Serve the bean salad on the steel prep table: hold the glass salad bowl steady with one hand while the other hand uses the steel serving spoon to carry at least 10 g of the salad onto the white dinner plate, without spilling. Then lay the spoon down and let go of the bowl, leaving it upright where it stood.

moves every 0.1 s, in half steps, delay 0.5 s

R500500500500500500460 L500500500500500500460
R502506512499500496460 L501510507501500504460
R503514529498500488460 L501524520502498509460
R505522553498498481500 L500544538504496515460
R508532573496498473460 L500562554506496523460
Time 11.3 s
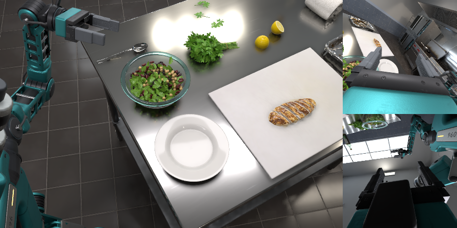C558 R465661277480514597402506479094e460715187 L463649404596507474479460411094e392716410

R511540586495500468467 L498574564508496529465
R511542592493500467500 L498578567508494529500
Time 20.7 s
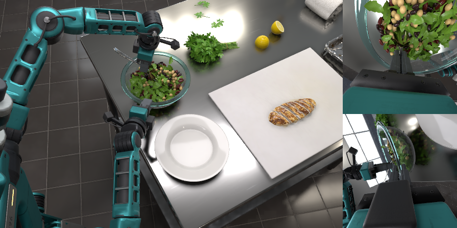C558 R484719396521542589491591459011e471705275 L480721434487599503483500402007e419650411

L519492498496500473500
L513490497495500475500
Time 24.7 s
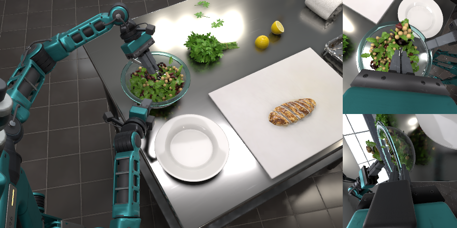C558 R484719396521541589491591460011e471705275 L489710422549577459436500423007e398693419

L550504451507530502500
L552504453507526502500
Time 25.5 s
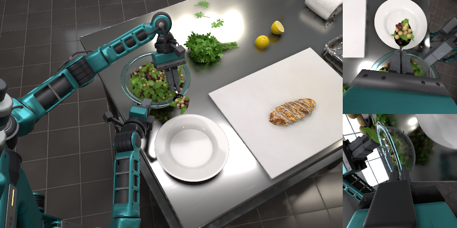C558 R484719396521541589491591460011e471705275 L508711402519581445405500468007e431694408

L505526488546500509500
L504518486550500508500
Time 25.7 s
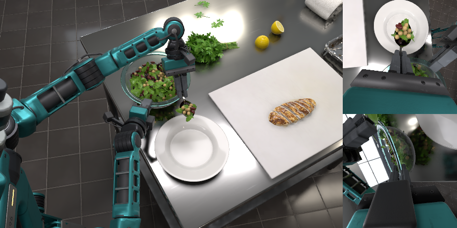C558 R484719396521541589491591460011e471705275 L514712397514584447403500475007e439691404

L503510485550500508500e514478491
L503504482549500509500e518462488
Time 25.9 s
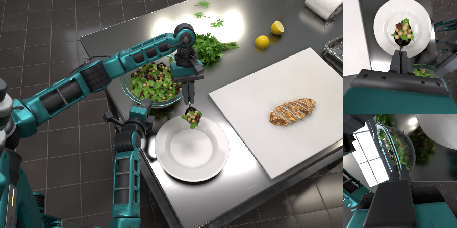C558 R484719396521541589491591460011e471705275 L517713393510587452402500481007e445688400

L504498479549500509500e526458478
L504492473549500509500e533460468
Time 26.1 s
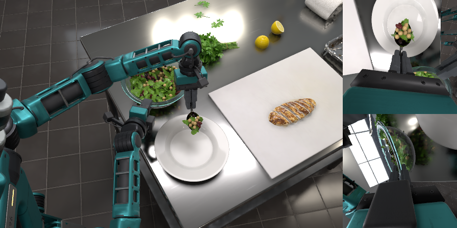C558 R484719396521541589491591460011e471705275 L519717391505595471402500483007e447688398

L506488472552500509500e535460458
Re500494503 L506484469552500509500e539458447
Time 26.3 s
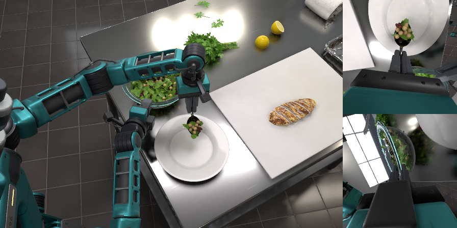C558 R484719396521541589491591460011e471705275 L520719389502600490402500483007e448688397

L506484467549500509500e537456438
L505486465549500509500e540466429
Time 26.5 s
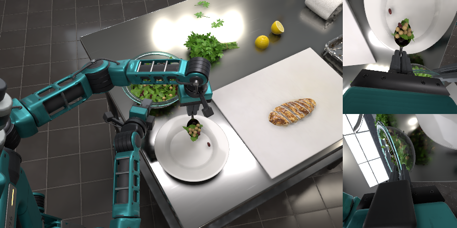C558 R484719397521541589491591460011e471705275 L520719387499600510402500483007e450683396

L506488464550500511500e538476417
L506492464552500509500e538478404
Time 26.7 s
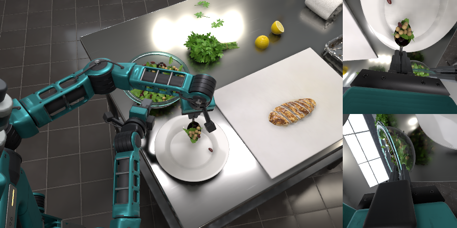C558 R484719397521541589491591460011e471705275 L520719384495596529402500483007e453679392

L507496461553500508500e533496398
L507498461552500509500e527510390
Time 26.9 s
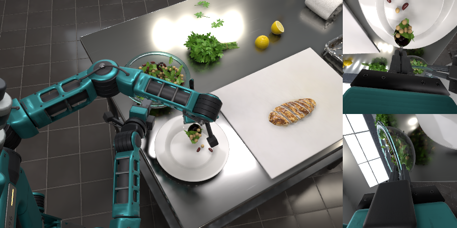C558 R484719397521541589491591460011e470705275 L521717381492588547402500483007e457674386

L506502467543500509500e517518401
L505500475532500505500e509522426
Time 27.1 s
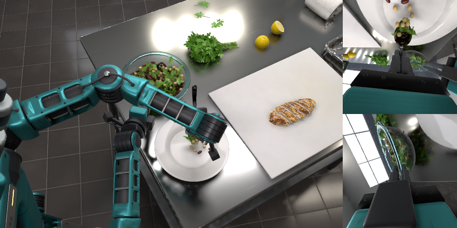C558 R484719397521541589491591460011e471705275 L522716378490580559402500483007e462671379

L503500487515500503500e501512463
Le500502490
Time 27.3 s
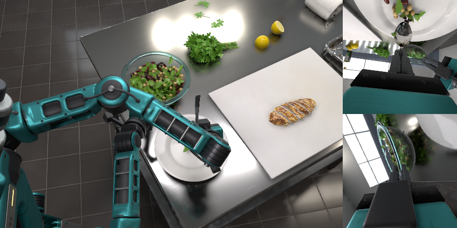C558 R484719397521541589491591460011e470705275 L522715374487566574402500483007e466668368

hold
hold
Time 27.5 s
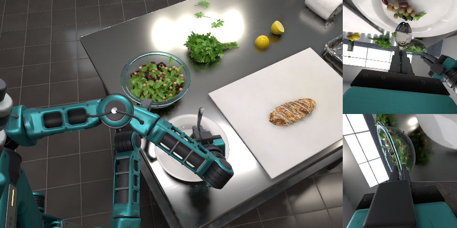C558 R484719397521541589491591460011e470705275 L523715368484546588402500482007e469669356

hold
hold
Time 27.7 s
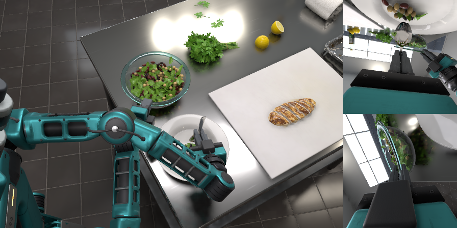C558 R484719397521541589491591460011e470705275 L524715366484536592402500482007e470672347

hold
L499496508492500499500
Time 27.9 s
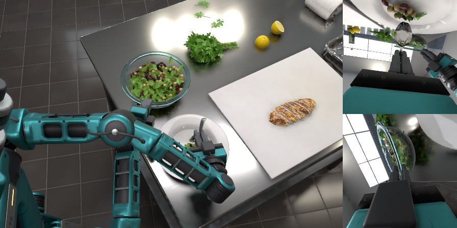C558 R484719397521541589491591460011e470705275 L524715366483536592402500482007e470672346

L497492518479500496500
L494490528465500492500
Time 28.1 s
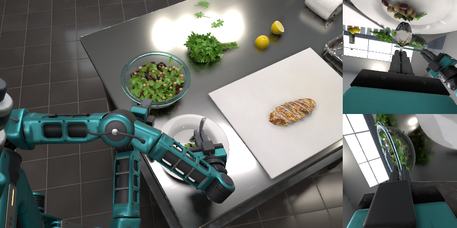C558 R484719397521541589491591460011e470705275 L524715366483536592402500482007e470672346

L493490532457500491500
L494490536451500491500
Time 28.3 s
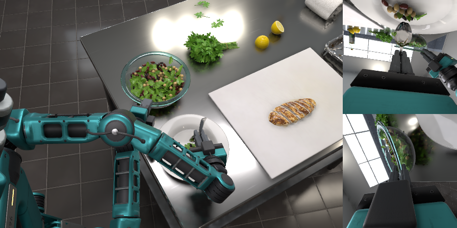C558 R484719397521541589491591460011e471705275 L524715366483536592402500482007e470672346

L492492538448500491500
L492496538447500492500
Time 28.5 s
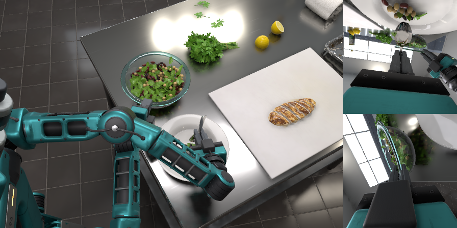C558 R484719397521541589491591460011e471705275 L524714367484541590402500482007e470671347

L494500536448500491500
L495498535448500491500
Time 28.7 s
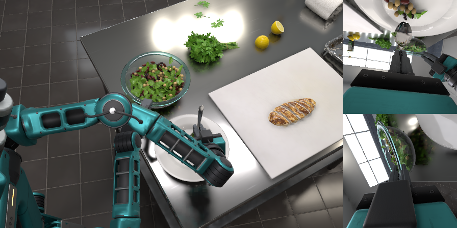C558 R484719397521541589491591460011e471705275 L523714370485550585402500483007e468666355

L494496533448500491500
L494492531450500492500
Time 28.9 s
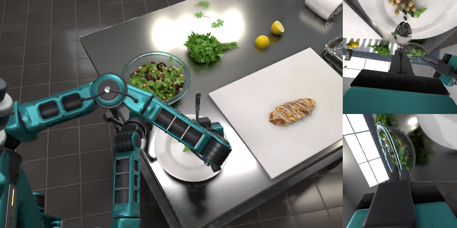C558 R484719396521541589491591460011e471705275 L522712375488569571402500483007e465661365

L493486526451500491500
L496480521458500493500
